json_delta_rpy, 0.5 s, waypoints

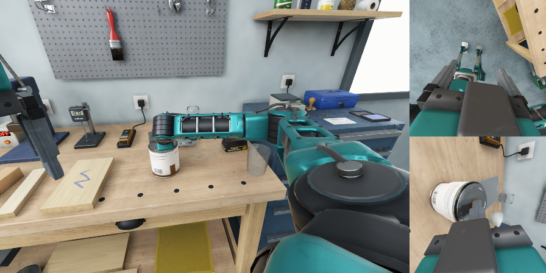R 558 -465 1010, 63 -48 -61, 48 -38 79, 0. L 336 -58 1206, 1 0 -100, 0 -100 0, 94. Camera 87 -70 1336, 52 -72 -46, -81 -58 0

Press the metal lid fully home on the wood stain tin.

{"right": {"position": {"x": -4.4, "y": 3.3, "z": 30.9}, "rotation": {"roll": 2.1, "pitch": 3.9, "yaw": 0.2}, "grip": 0.43}, "left": {"position": {"x": 5.2, "y": -3.5, "z": -1.1}, "rotation": {"roll": 0.2, "pitch": 0.3, "yaw": 0.0}}}
